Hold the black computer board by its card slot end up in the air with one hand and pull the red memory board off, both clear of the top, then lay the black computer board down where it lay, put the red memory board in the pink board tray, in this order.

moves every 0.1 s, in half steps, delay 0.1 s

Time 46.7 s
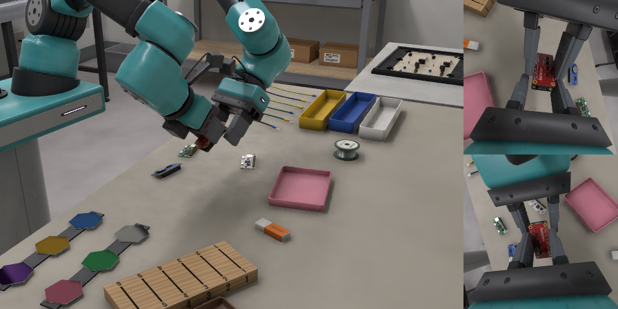C525 R490603490548570552574500432029 L494608493453571448426501568037

hold
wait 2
R499496498
R495488495502500499500
R494484492505500495500
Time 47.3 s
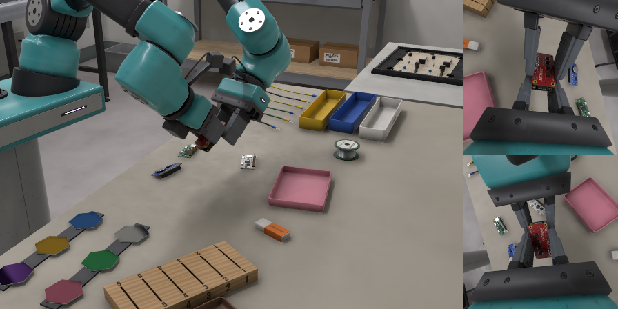C525 R490603490548571552574500432029 L494608493453571448426501568029

R494484492508500492500 L501504502502500500500
R494486492511500490500
R496486493511500488500
R497494495508500492500
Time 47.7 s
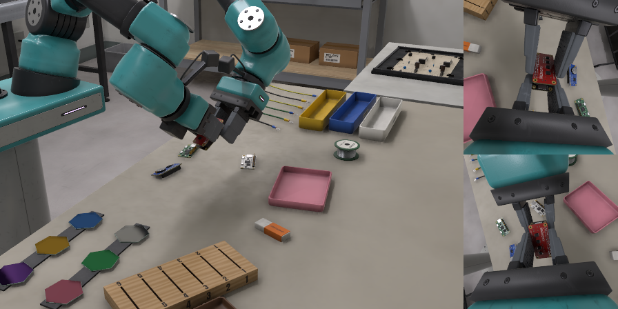C525 R489602489551566556574501432029 L493607493452571448427501568029

R502502500503500495500
R505508503499500498500
R505510503495500503500
R505508503490500506500
